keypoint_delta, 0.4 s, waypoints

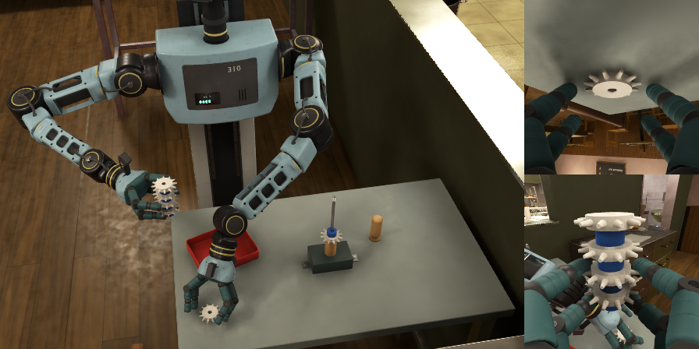R -239 929 971, 81 3 -59, -59 1 -81, 40, tips 19 -28 130, 19 28 130, -19 17 130, -19 -18 131. L -162 1174 861, -27 77 -58, 90 0 -43, 66, tips 19 41 131, 19 -41 131, -19 -41 131, -19 41 131. Base. Camera 1200, -2 66 75, 100 3 0

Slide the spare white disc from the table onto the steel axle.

R500500500491500487509500512t500516495i501473491m501485495r501515494 L501500499476501511521501491t500487500i500512500m500512500r500488500 B500500500
